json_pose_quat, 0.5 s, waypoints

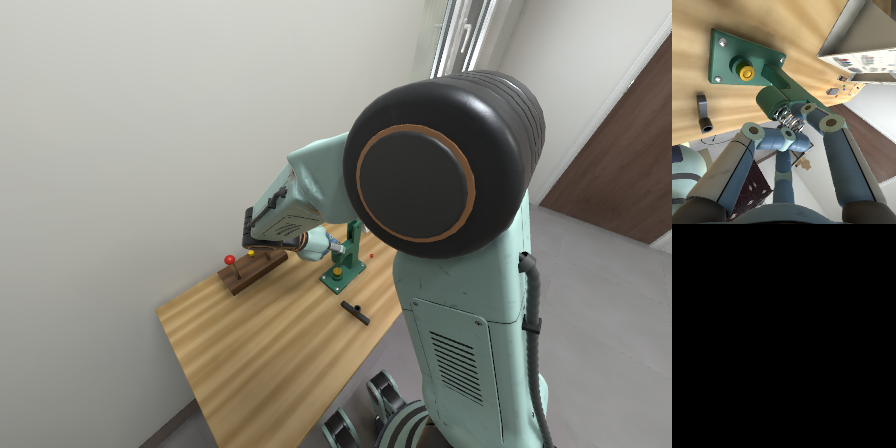R 399 -76 162, 6 -68 -73, 5 -73 69, 23, tips 0 22 120, 17 8 151, -17 8 150. Base. Head -35 42. Camera 52 162 640, 60 -43 -67, -58 -82 0
{"arm": {"position": [0.399, -0.076, 0.162], "rotation": [0.369, 0.929, 0.032, 0.020], "gripper": 0.023, "thumb": [0.000, 0.022, 0.120], "index": [0.017, 0.008, 0.151], "middle": [-0.017, 0.008, 0.150]}, "base": [0.000, 0.000, 0.000], "head": [-0.618, 0.740]}

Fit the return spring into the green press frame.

{"arm": {"position": [0.397, -0.078, 0.161], "gripper": 0.009, "thumb": [0.000, 0.021, 0.120], "index": [0.014, 0.007, 0.150], "middle": [-0.014, 0.008, 0.149]}, "head": [-0.616, 0.740]}
